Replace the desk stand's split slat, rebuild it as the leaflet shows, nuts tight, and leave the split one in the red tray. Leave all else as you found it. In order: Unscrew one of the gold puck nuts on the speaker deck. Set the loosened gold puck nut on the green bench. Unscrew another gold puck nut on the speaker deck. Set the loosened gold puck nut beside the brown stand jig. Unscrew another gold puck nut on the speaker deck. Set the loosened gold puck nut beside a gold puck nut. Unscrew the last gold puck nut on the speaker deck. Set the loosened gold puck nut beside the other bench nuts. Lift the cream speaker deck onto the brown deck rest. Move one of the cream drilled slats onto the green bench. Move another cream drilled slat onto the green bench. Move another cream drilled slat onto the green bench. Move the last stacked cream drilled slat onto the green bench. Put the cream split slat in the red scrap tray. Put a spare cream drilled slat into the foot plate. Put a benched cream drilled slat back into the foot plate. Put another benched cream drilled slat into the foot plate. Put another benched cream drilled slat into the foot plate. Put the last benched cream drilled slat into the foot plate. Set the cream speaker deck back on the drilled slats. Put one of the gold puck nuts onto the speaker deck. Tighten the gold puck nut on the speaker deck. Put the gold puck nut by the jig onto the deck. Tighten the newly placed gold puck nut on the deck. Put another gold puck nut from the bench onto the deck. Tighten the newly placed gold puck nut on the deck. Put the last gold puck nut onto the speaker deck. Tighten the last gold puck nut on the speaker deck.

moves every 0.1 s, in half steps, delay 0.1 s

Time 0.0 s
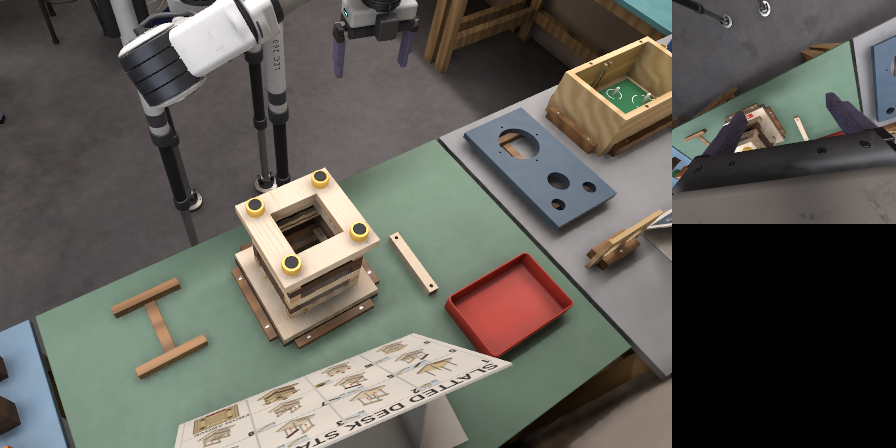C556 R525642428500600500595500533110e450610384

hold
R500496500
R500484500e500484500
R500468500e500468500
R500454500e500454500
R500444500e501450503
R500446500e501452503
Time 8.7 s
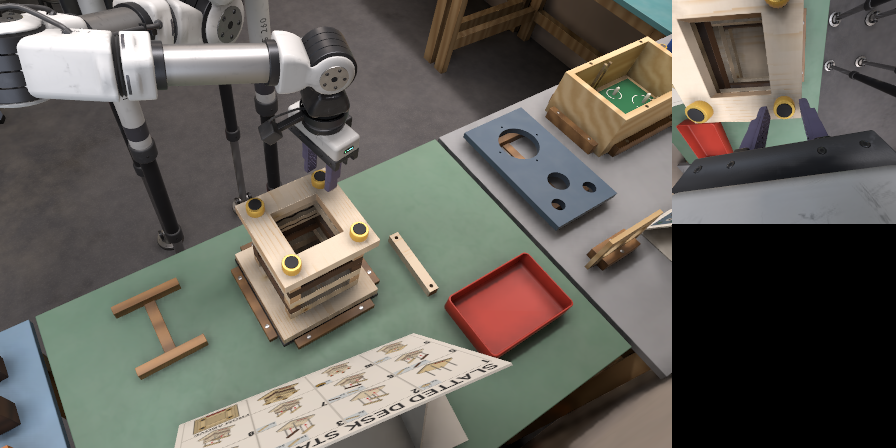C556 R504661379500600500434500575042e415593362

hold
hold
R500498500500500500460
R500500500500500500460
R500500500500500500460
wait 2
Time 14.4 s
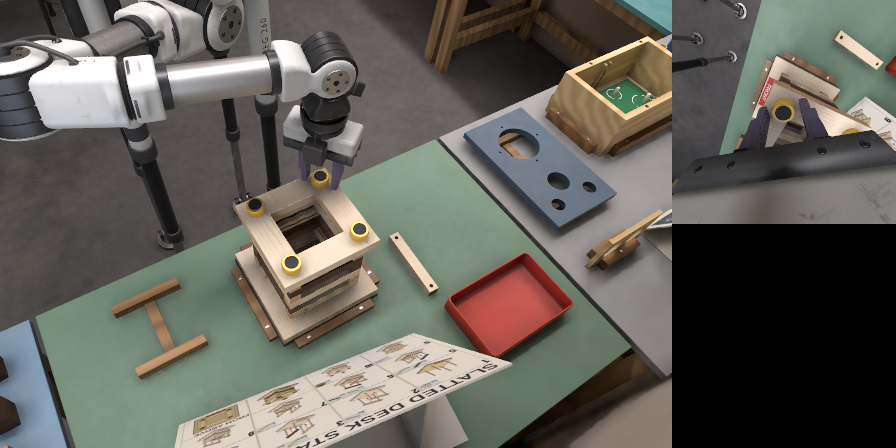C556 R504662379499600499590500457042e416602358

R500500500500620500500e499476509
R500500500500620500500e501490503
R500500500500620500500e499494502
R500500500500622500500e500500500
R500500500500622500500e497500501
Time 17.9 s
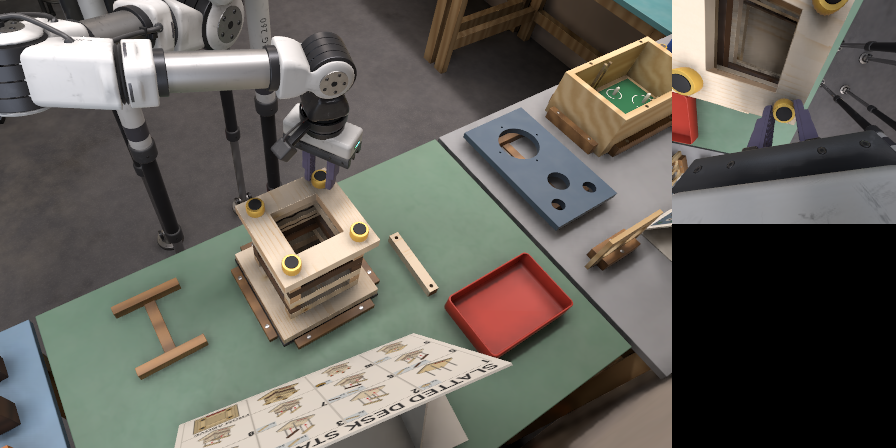C556 R504662379500600500403500524028e416599359

R500498500500380500500
R500498500500378500500
R500498500500378500500
R500498500500380500500e506548487
R500498500500380500500
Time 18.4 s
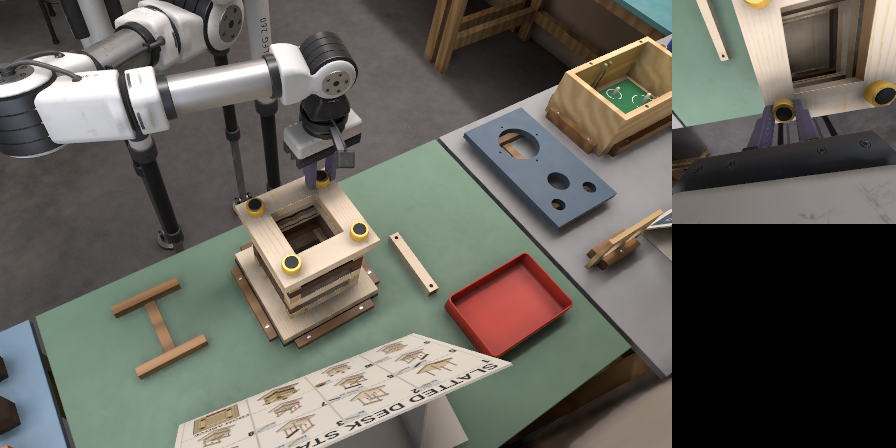C556 R504662379500600500430500429028e417610356

R500498500500380500500
R499498497500378500500
R499498497500380500500e503508499
R499500497500380500500e499496502
R499500497500380500500e499496502
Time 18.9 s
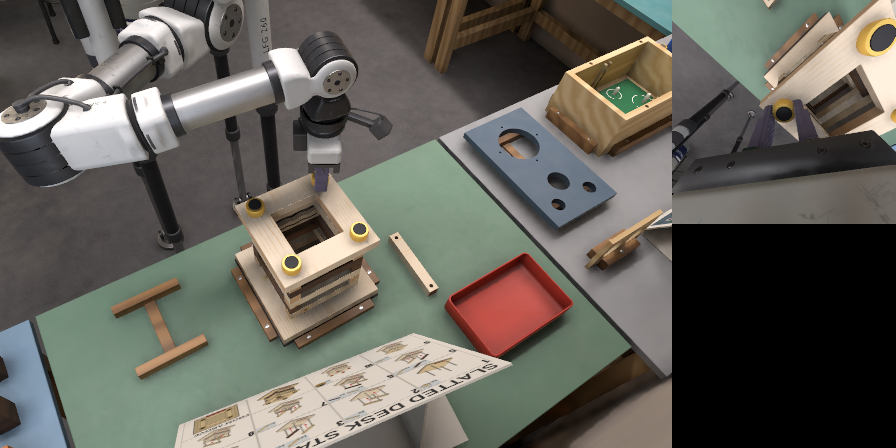C556 R504662379500600500526500403027e418616355

R499500497500378500500e496492502
R499500497500378500500
R499500497500380500500e503508499
R499500497500380500500e499496502
R499500497500380500500
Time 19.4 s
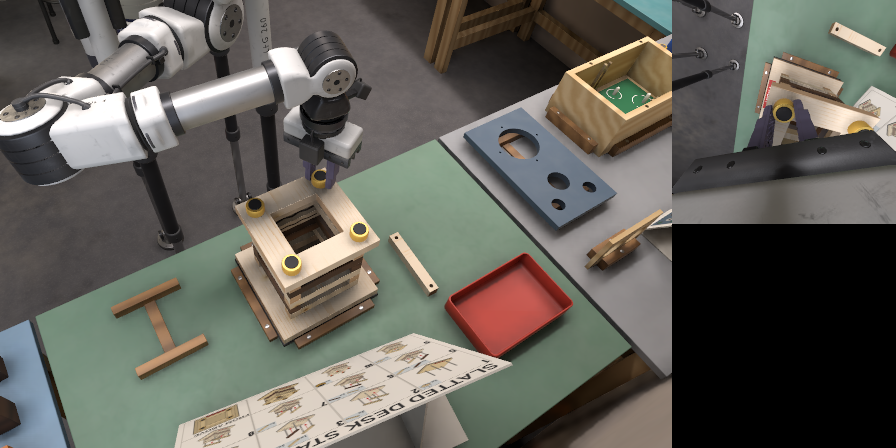C556 R504662379500600500593500464027e418617354

R499500497500380500500e501492503
R499500497500380500500e496492502
R499500497500380500500
R501500498500380500500e500498500
R501500498500380500500e502492501
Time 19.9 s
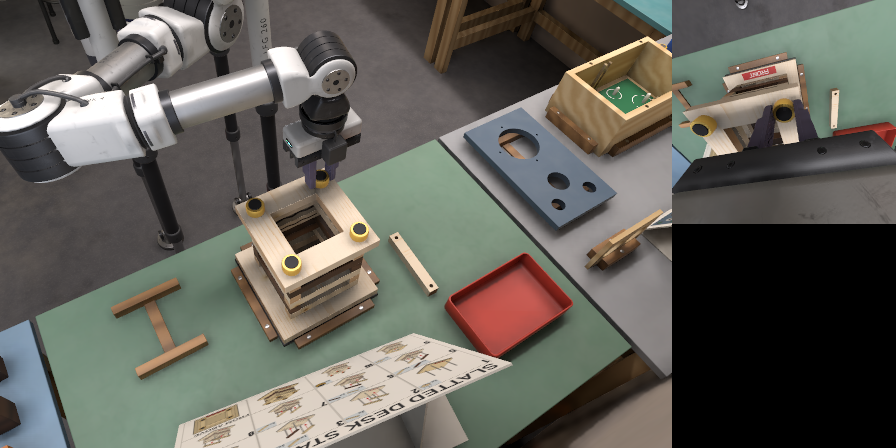C556 R504662379500600500579500561027e418617355

R501500498500386500515
R501500498500424500500
R501500498500468500500
hold
hold
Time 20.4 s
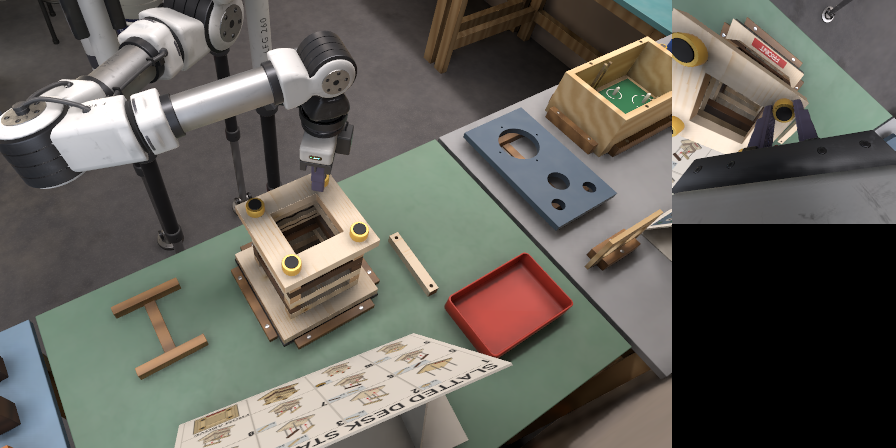C556 R504662379500600500516500599027e418618354

R500500500
R500500500500508500500
R500500500500546500500
R500500500500590500500
R500500500500616500500
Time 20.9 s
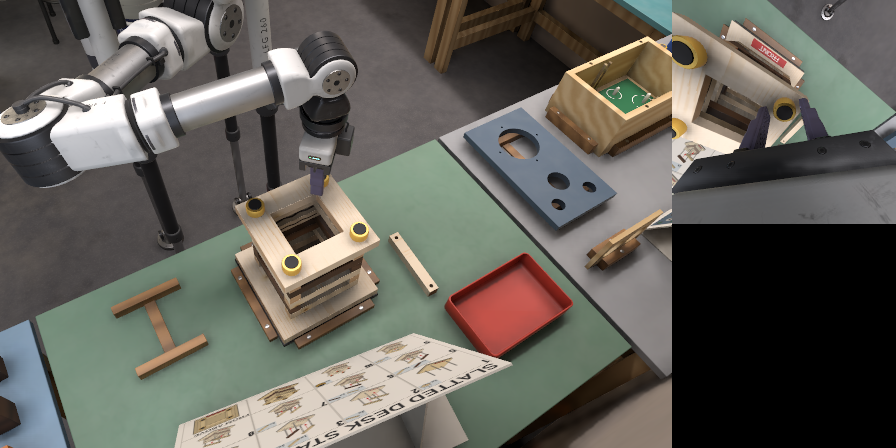C556 R504662379500600500526500596042e418617355

R500500500500620500500
R500500500500620500500
R500500500500620500500
R500500500500620500500
R500500500500620500500
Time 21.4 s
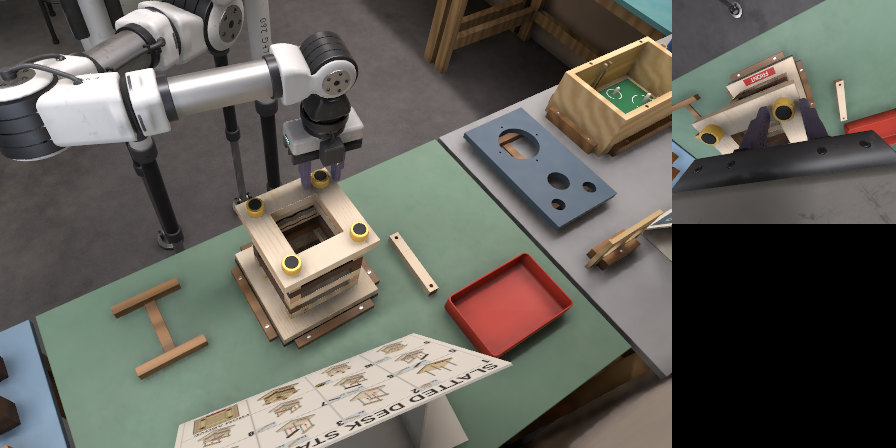C556 R504662379500600500596500529042e417607357

R500500500501620498500e493448519
R499500502501622498500
R500498500500622500500e495470511
R500498500500620500500e502492504
R500500500500620500500e499508497
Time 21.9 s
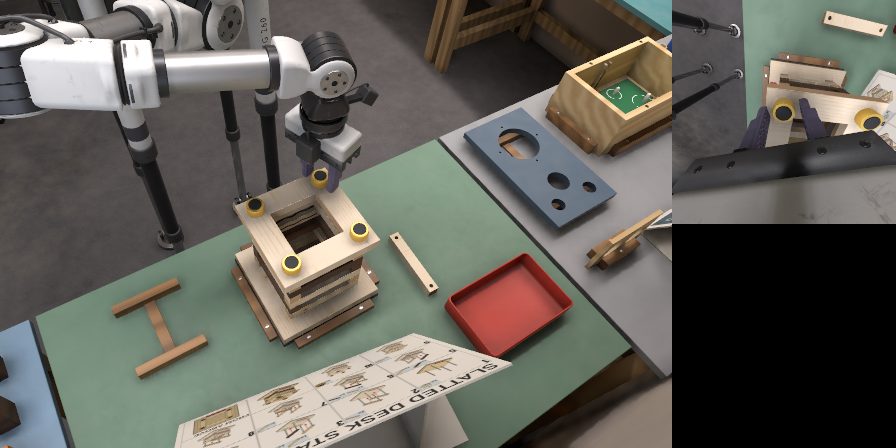C556 R504662379500600500573500432042e416596361

R500500500500620500500e498502499
R500500500500620500500e499508497
R500500500500620500500e500502500
R500500500500620500500e501494503
R500500500500622500500e500498500
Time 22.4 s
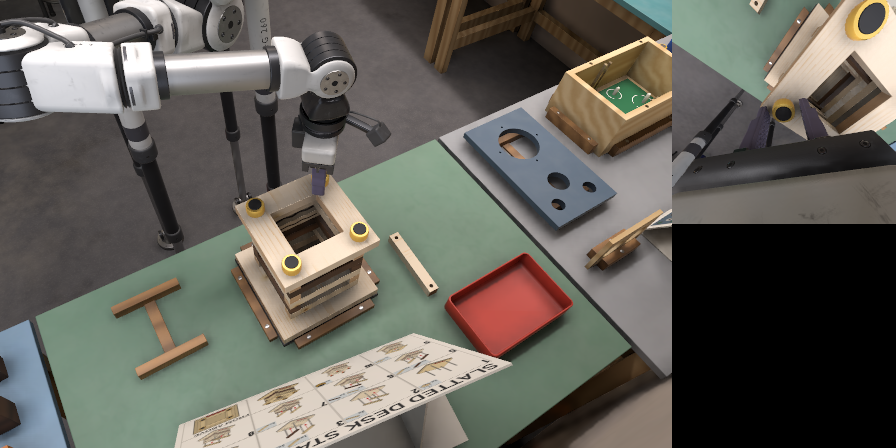C556 R504662379500600500479500402042e416597360

R500500500500622500500e502498501
R500500500500620500500e499508497
R500500500500620500500e502492504
R500500500500620500500e501504498
R500500500500620500500e501494503
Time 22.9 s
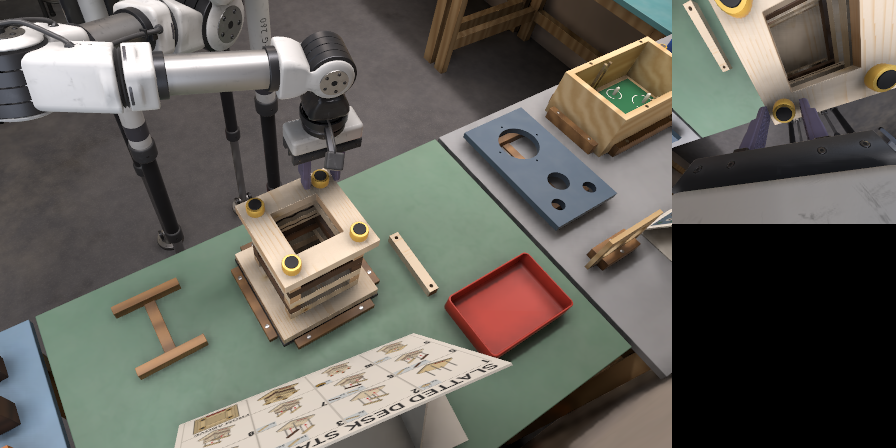C556 R504662379500600500405500469042e416596360

R500500500500620500500e500510496
R500500500500622500500e502496501
R500500500500614500500
R500500500502574501500
R499500502502532501500
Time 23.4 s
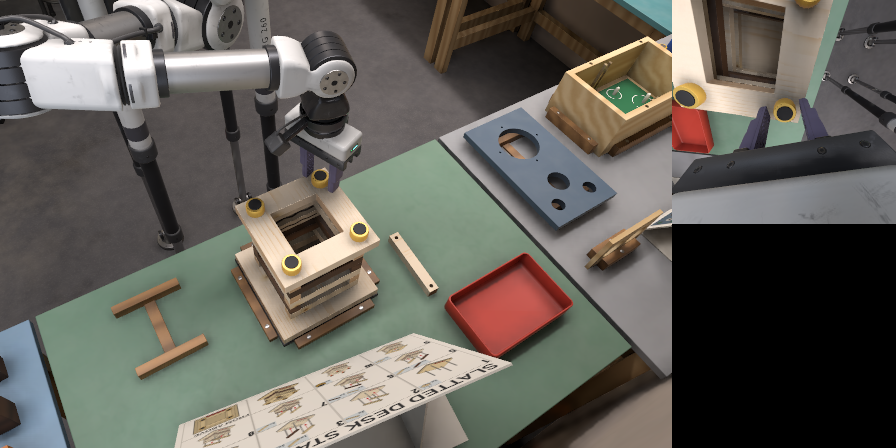C556 R504662379500600500424501565042e416595361

R500500500500506500500
R500500500500500500460
R500500500500498500460
R500500500500498500460
R500500500500500500465
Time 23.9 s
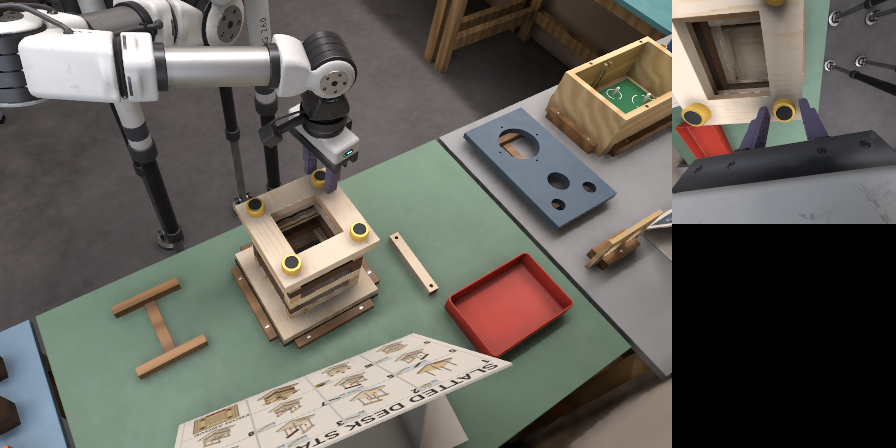C556 R504662379500600500434500575029e416593362

hold
hold
hold
hold
R501500498500454500500
R501500498500408500500e499544483
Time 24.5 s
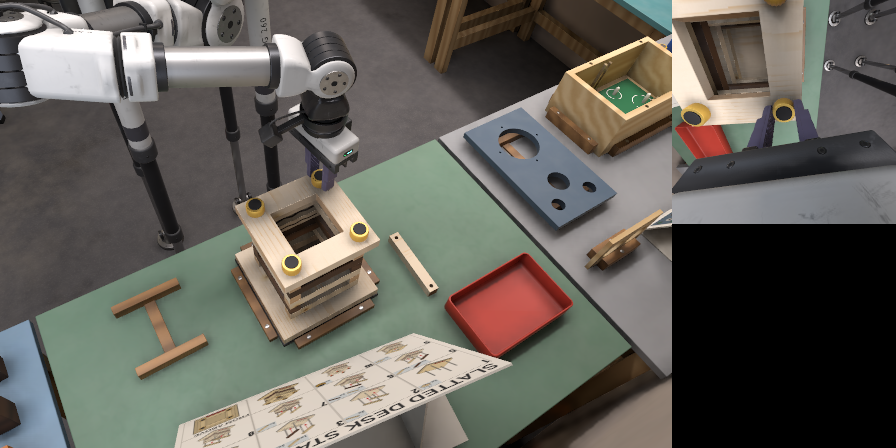C556 R504662379500600500427500569028e416594361

R501500498500380500500
R501500498500378500500
R501500498498378499500
R501500498498380499500
R501500498500380500500e505552484
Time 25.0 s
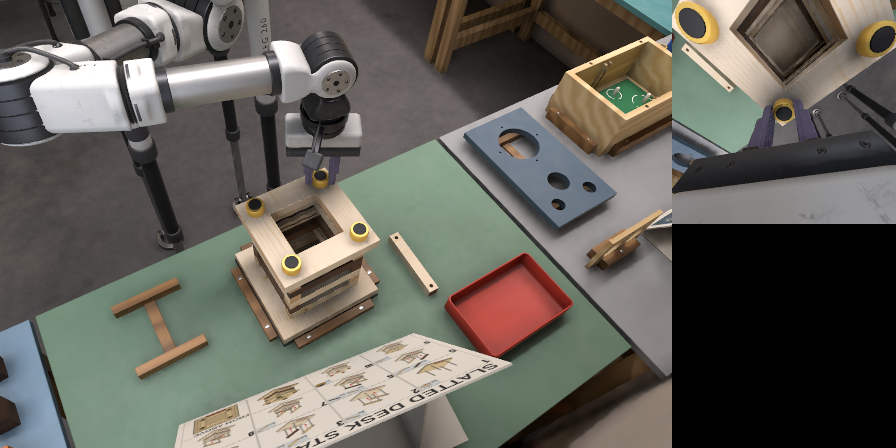C556 R504662379499600500401499483027e416604358

R501500498501380498500
R501500498501380498500
R501500498501378498500
R501500498501378498500e503530495
R501500498501380498500e497504501
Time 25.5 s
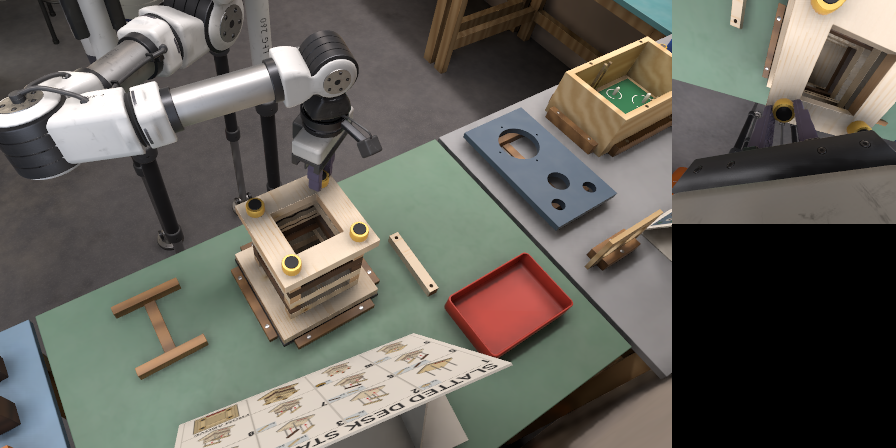C556 R504662379499600500465500406027e418615355

R499500497501380498500
R499500497500380500500e498510499
R499500497500380500500e495498501
R499500497500380500500
R499500497500378500500e496494502
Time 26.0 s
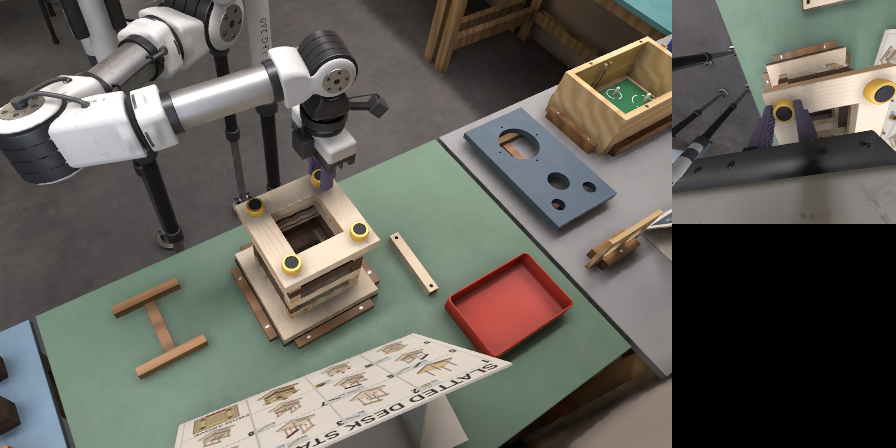C556 R504662379500600500562500422027e418616355

R499500497500378500500e499496502
R499500497500380500500
R499500497500380500500e502500501
R499500497500380500500e501490503
R499500497500380500500
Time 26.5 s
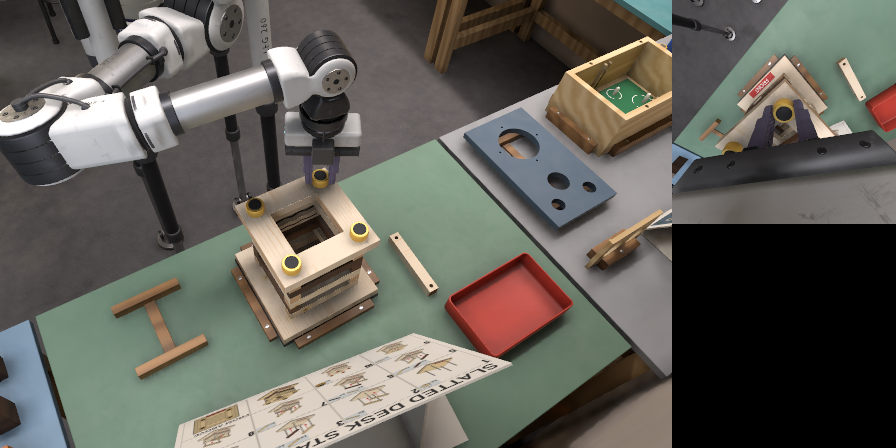C556 R504662379500600500597500525027e418616355

R499500497500380500500e499496502
R501500498500378500500e497494501
R501500498500380500500
R501500498500388500515
R501500498500426500500
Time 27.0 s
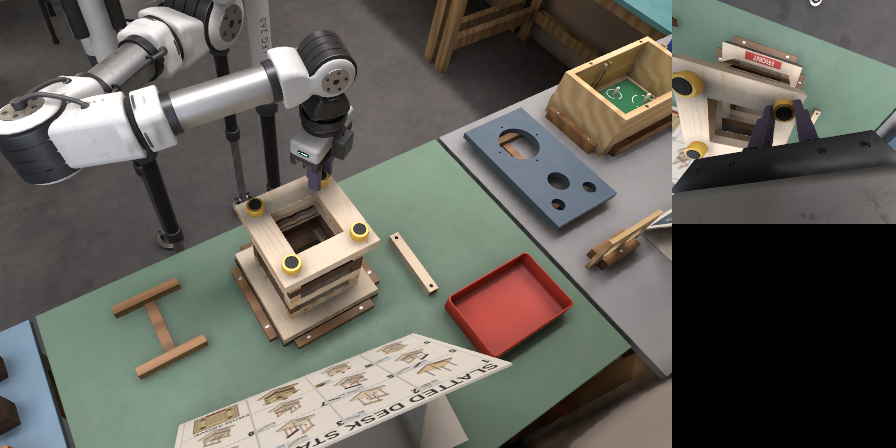C556 R504662379500600500538500592027e418617355

R501500498500468500500
hold
R500500500500508500500
R500500500500546500500
R500500500500588500500
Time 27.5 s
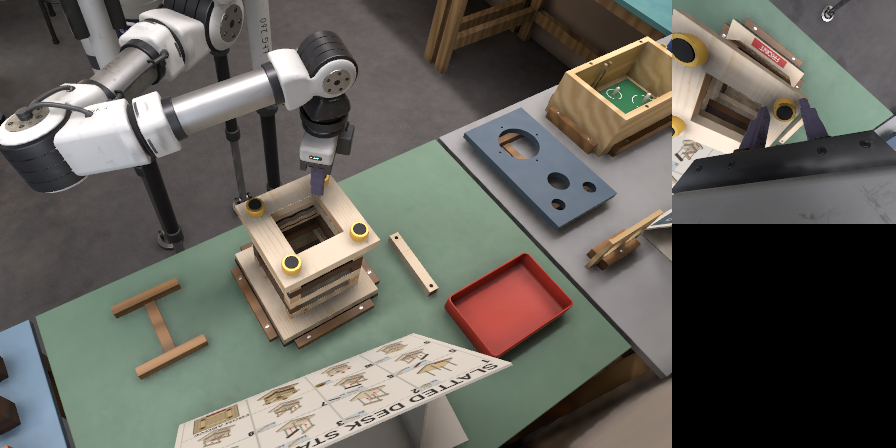C556 R504662379500600500527500596042e418619354

R500500500500614500500
R500500500500620500500
R500500500500622500500
R500500500500622500500
R499500502500620500500
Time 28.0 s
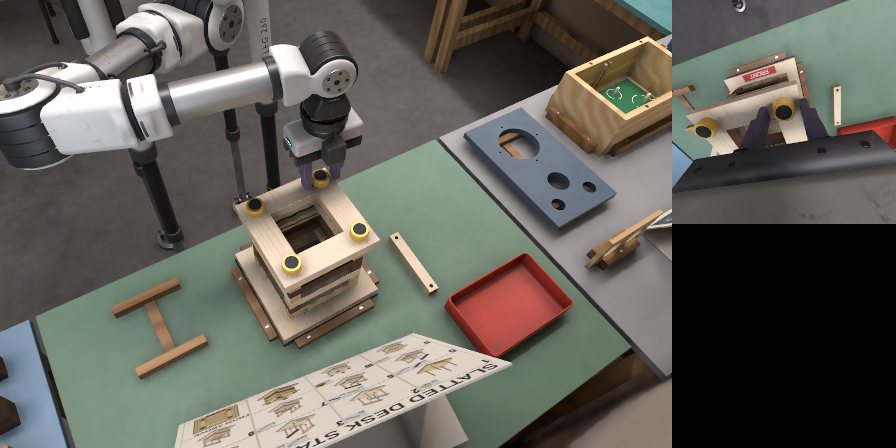C556 R504662379500600500592500538042e417611356

R499500502500620500500
R500500500500620500500
R500500500500620500500
R500500500500620500500
R500498500500622500500e495472511
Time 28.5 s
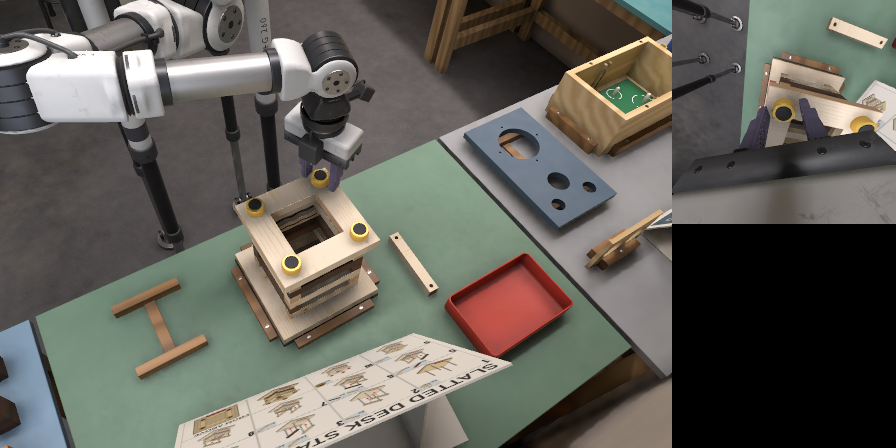C556 R504662379499600500580500440042e416600359

R500498500501622498500e496488507
R500500500500620500500e497506498
R500500500500620500500e500502500
R500502500500620500500e501494503
R500500500498620499500e499498502
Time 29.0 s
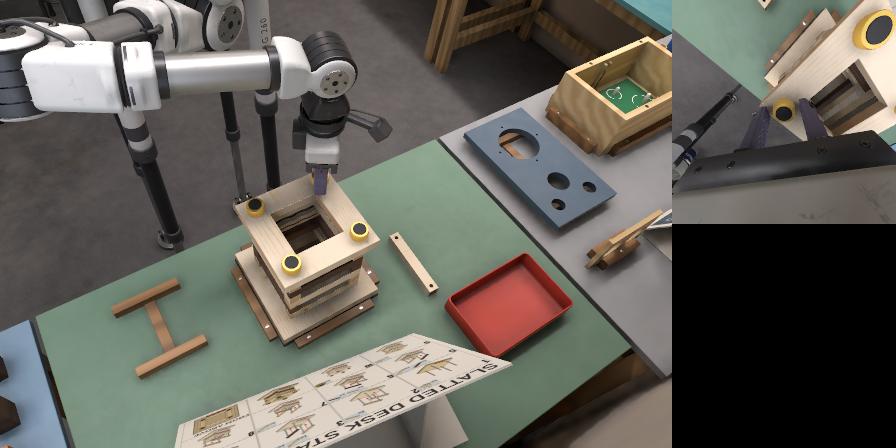C556 R504662379500600500478500402042e416596361

R500500500500620500500e502498501
R500500500500620500500e504508498
R500500500500622500500e501492503
R500500500500620500500e503504499
R500500500500620500500e501494503
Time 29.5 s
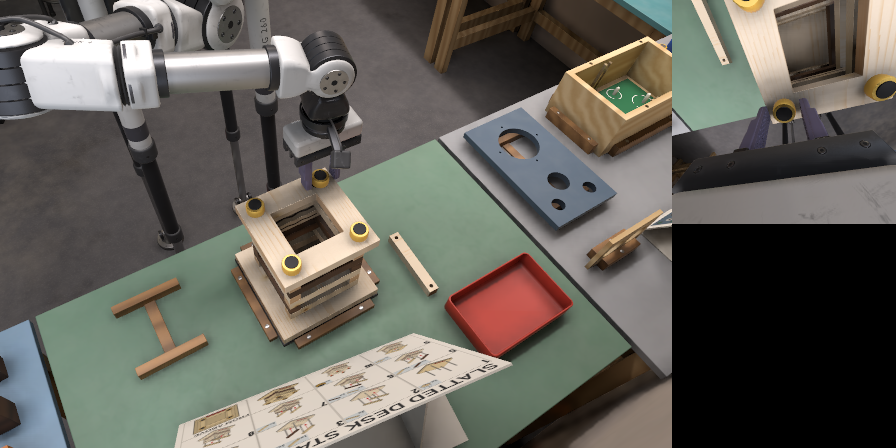C556 R504662379500600500409500459042e416596361

R500500500500620500500e502510497
R500500500500622500500e503494502
R500500500500622500500
R500500500502614501500e501490503
R498500499500574500500e502512497
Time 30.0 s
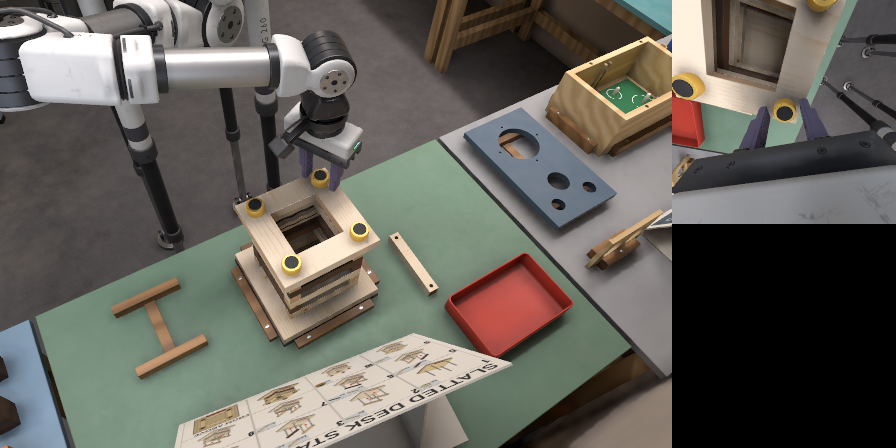C556 R504662379500600499419500558042e416594361

R500500500500530500500
hold
R500500500500500500460
R500500500500500500460
R500500500500500500460
hold
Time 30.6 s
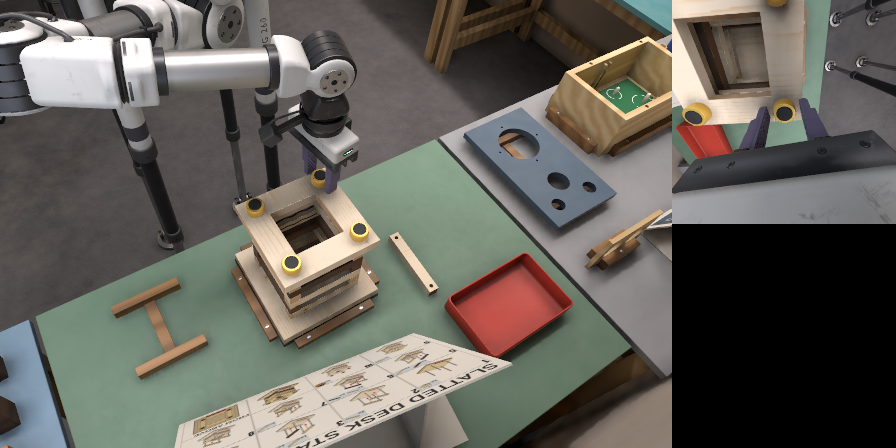C556 R504662379500600500434500575042e415595361

hold
R501500498500500500471
hold
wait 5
R501500498500454500500
R501500498500408500500
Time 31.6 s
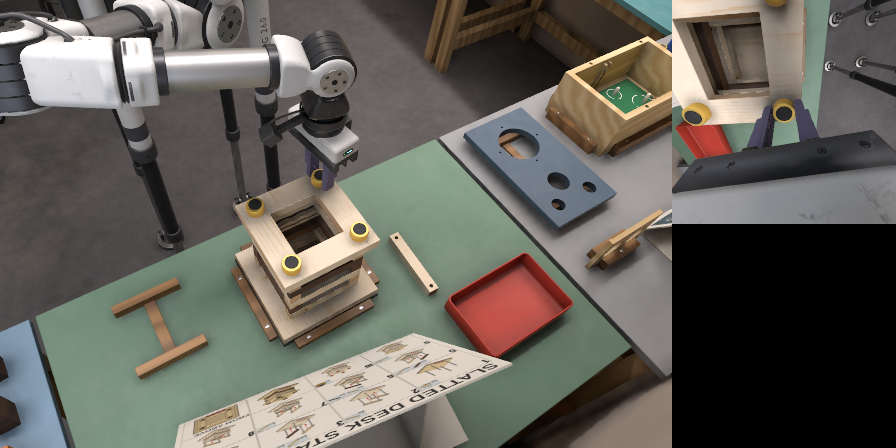C556 R504662379500600500434500575028e416595361

R501500498500380500500e503554480
R501500498500378500500
R501500498500378500500
R501500498500380500500
R501500498500380500500
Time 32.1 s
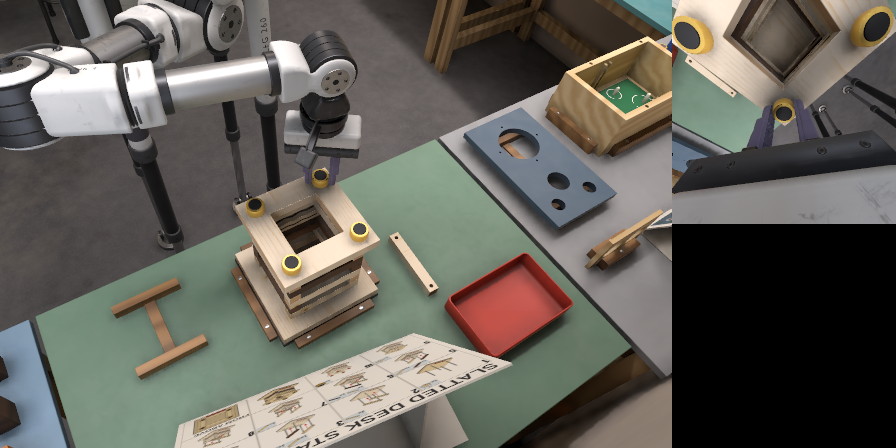C556 R504662379500600500400500493028e416606357

R501500498500380500500e507546488
R501500498500378500500
R501500498500378500500
R501500498500380500500e498502499
R499500497500380500500
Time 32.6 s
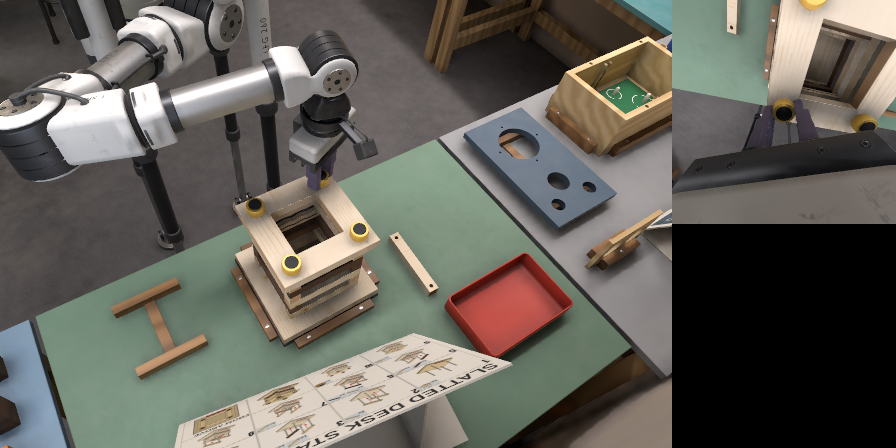C556 R504662379500600500455500411028e418616355

R499500497500380500500e496506500
R499500497500378500500e497500501
R499500497500378500500
R501500498500380500500e497494501
R499500497500380500500e499496502
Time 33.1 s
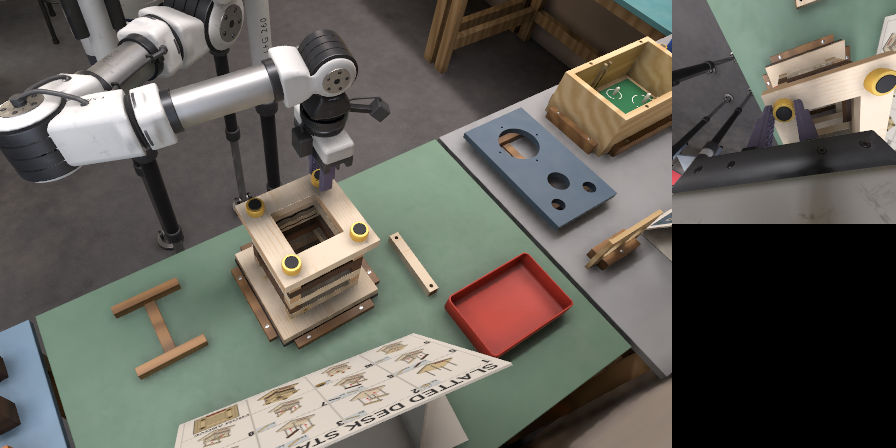C556 R504662379500600500563500422028e418616355

R499500497500380500500
R499500497500378500500e502500501
R499500497500378500500e499494502
R499500497500380500500
R499500497500380500500e499496502
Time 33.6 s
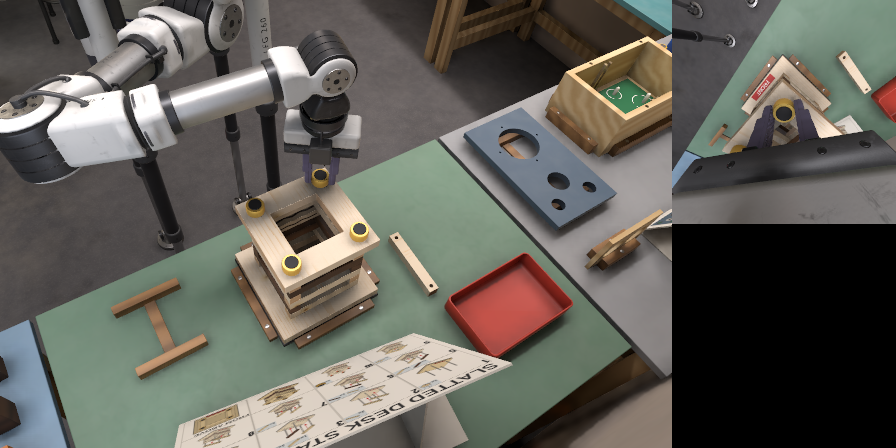C556 R504662379500600500600500504028e418616355

R501500498500380500500e500496500
R501500498498380499500e502496501
R501500498500380500500e500496500
R501500498500386500514e500498500
R501500498500424500500
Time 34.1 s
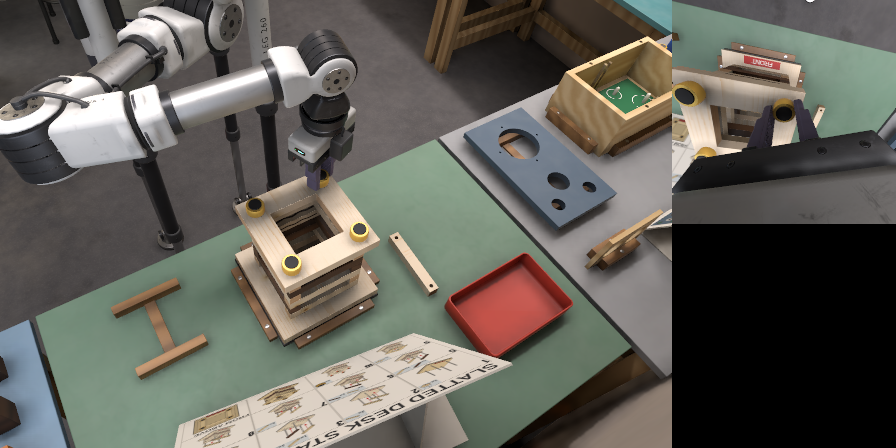C556 R504662379500600500538500592028e418616355

hold
hold
R500500500500508500500
R500500500500546500500
R500500500500588500500
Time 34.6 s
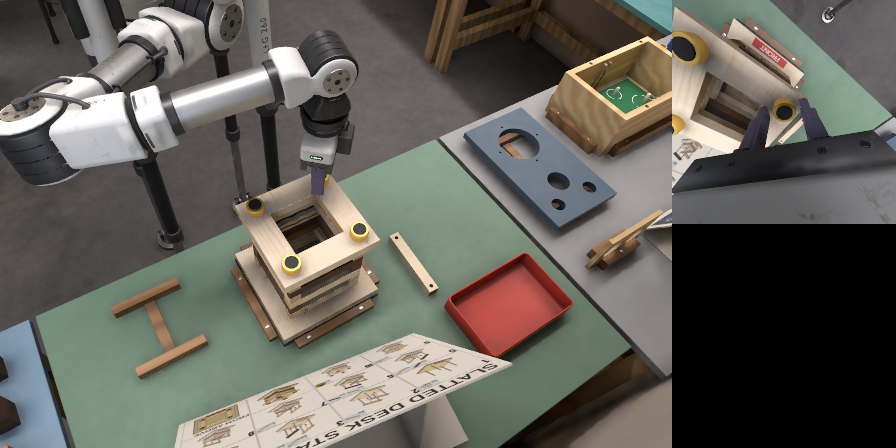C556 R504662379500600500517500598042e418616354

R498500499500614500500
R500500500500620500500
R500500500500622500500
R500500500500622500500
R500500500500620500500
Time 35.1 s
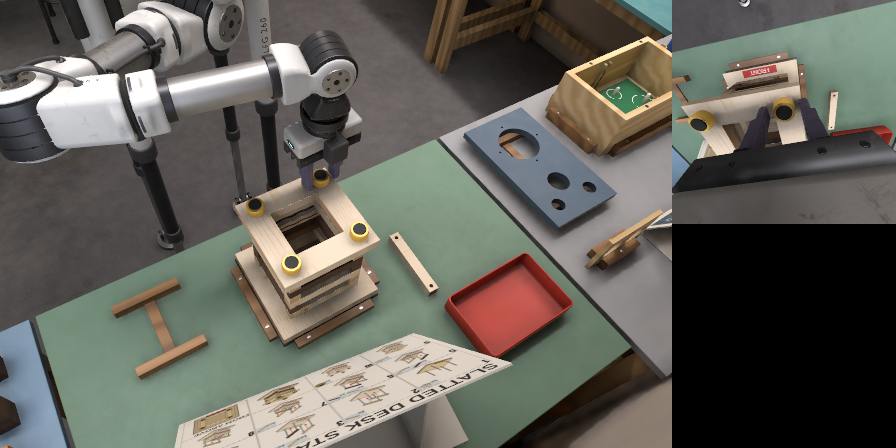C556 R504662379500600500588500548042e417608357

R499500502500620500500e496448518
R499500502500620500500
R500500500500620500500e495470511
R500498500500620500500e498490503
R500500500500622500500e499494502
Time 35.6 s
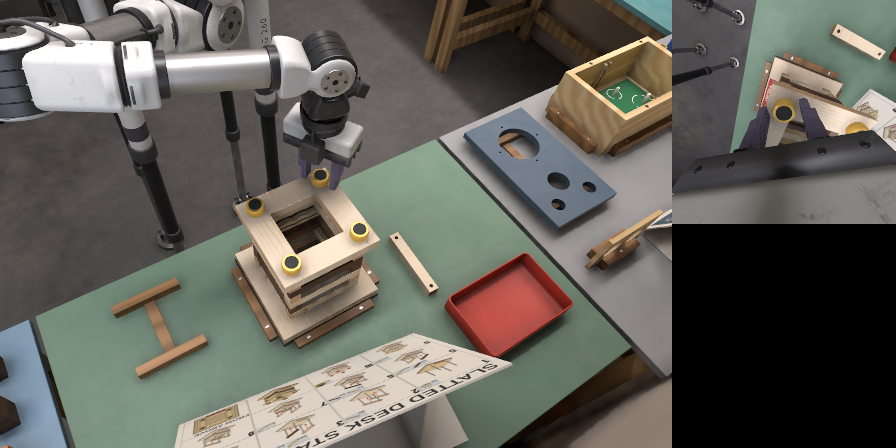C556 R504662379499600500586500449042e416596360

R500500500500622500500e500500500
R500500500498620499500e499498502
R500500500498620499500e501508498
R500500500500620500500
R502500501500620500500e501502498
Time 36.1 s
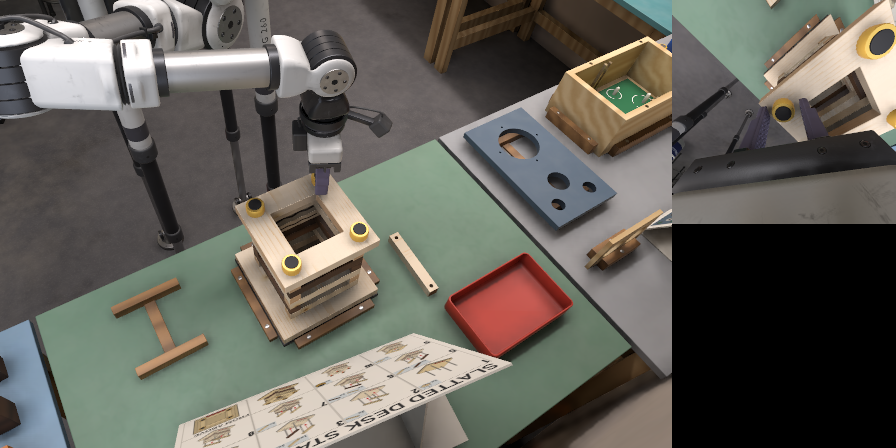C556 R504662379500600500499500400042e416596361

R500500500500620500500e499496502
R500500500500620500500e500512496
R500500500500622500500e499496502
R500500500500622500500e500510496
R500500500500620500500e499496502
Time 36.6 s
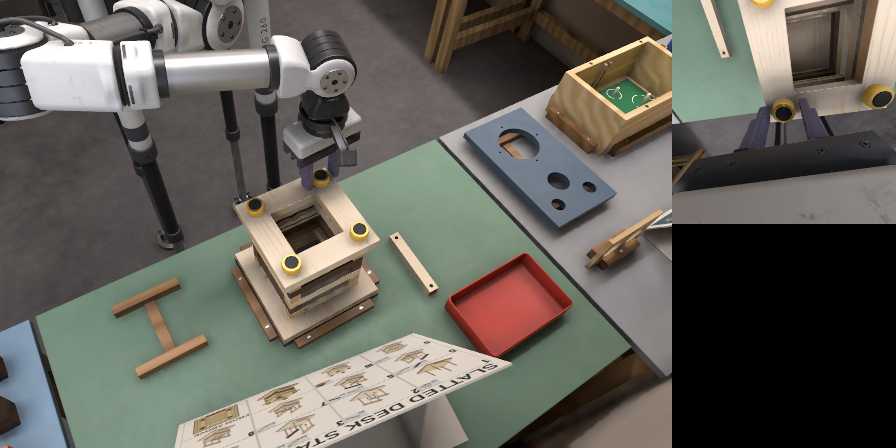C556 R504662379500600500409500459042e416596361

R500500500500620500500e501502498
R500500500500620500500e501494503
R500500500500620500500
R500500500500614500500e502462515
R500500500500576500500
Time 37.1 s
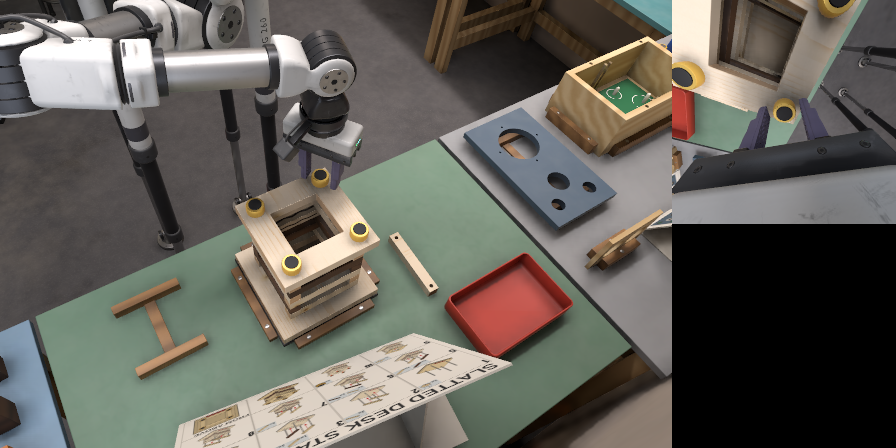C556 R504662379500600500413500549042e415594361

hold
hold
R500500500502500501460
R500498500500500500460
R500500500500500500460
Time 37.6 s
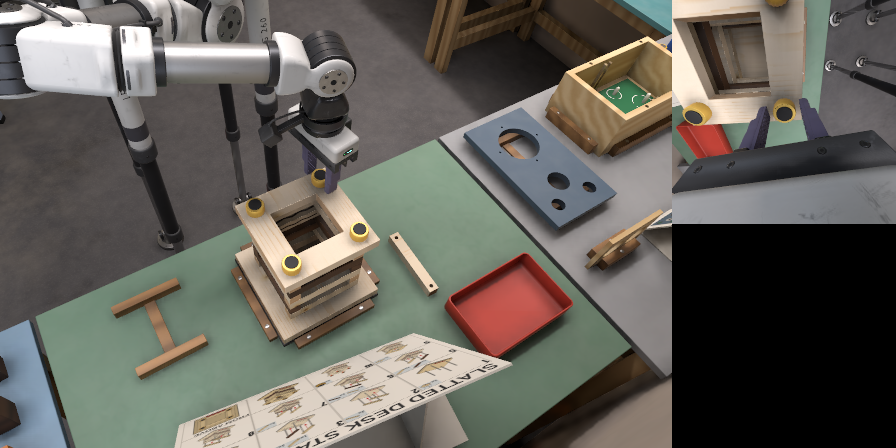C556 R504662379500600500434500575042e416591363

R500500500
R500500500500500500464
hold
hold
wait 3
R500500500500454500500
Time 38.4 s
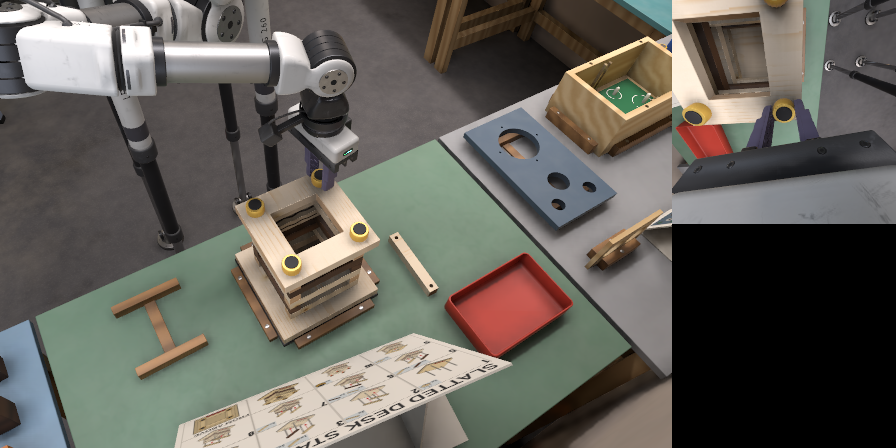C556 R504662379500600500434500575029e416591363

R501500498500408500500
R501500498500380500500
R501500498500380500500e501556479
R501500498500380500500
R500500500500380500500
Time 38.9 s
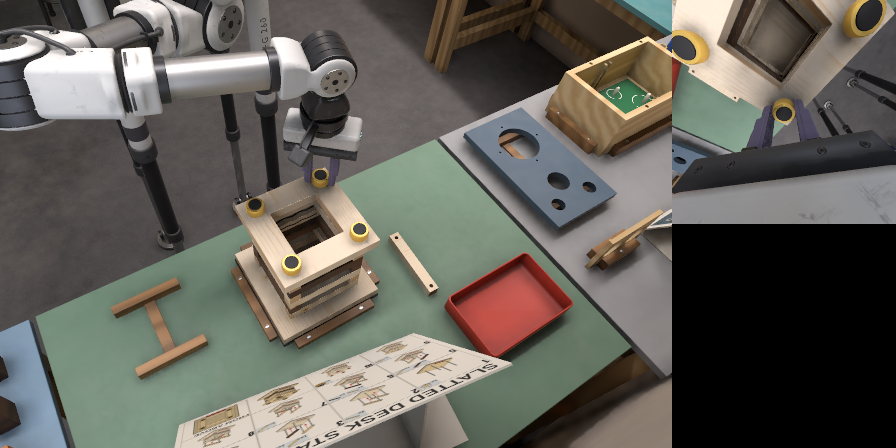C556 R504662379500600500400500504029e416599359

R500500500500378500500
R501500498500378500500
R501500498500380500500
R501500498500380500500
R501498498500380500500e507548488
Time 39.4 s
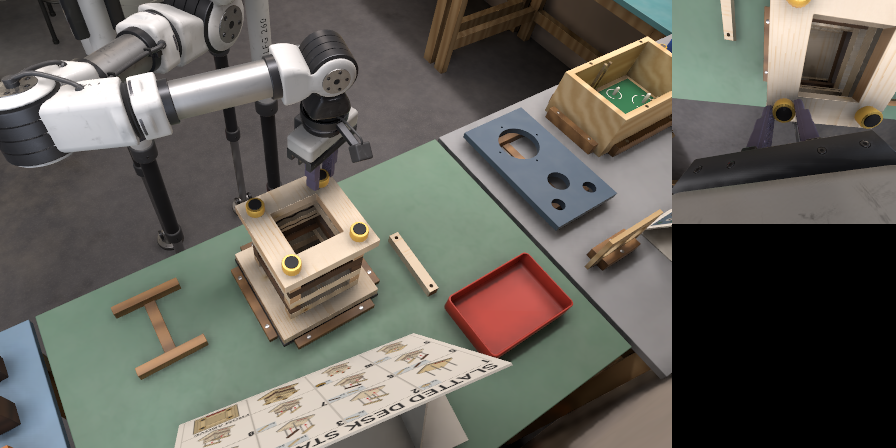C556 R504662379500600500455500411029e417612355

R501498498500378500500e504526493
R499498497500380500500e496502500
R499498497500380500500
R499498497500380500500e497500501
R499500497500378500500e497498501
